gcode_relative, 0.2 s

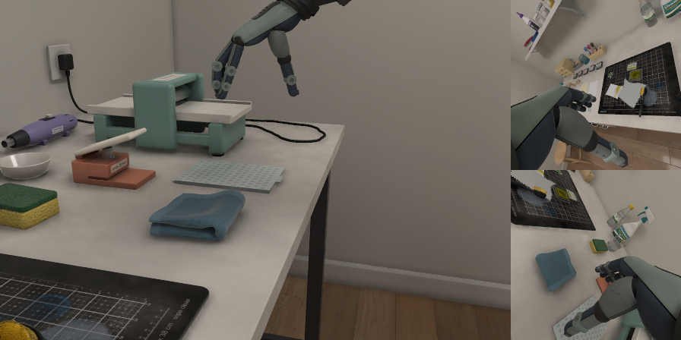R 422 -355 170, -1 0 -100, 93 -36 -1, 81, tips 12 -10 103, 18 88 105, 3 90 105, -11 90 102. L 558 -70 370, 0 0 -100, -100 0 0, 81, tips 13 10 103, 18 -89 104, 3 -89 105, -11 -90 102. Camera 747 209 275, -47 -82 -32, -87 49 1

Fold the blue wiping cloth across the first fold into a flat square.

M2
